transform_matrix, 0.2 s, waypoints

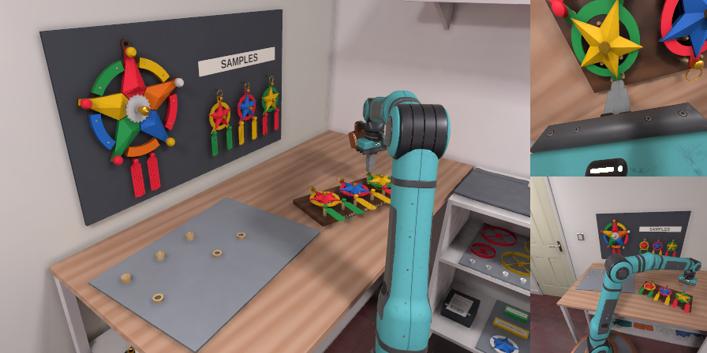R 270 -687 71, 1 -1 -100, 64 77 0, 0. Camera 85 719 708, 36 -82 -44, -92 -39 -1
matrix: -0.766 0.643 0.006 0.270 0.643 0.766 -0.008 -0.687 -0.010 -0.002 -1.000 0.071; gripper: 0.000

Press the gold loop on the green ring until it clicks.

matrix: -0.766 0.643 0.002 0.269 0.643 0.766 0.002 -0.688 0.000 0.003 -1.000 0.077
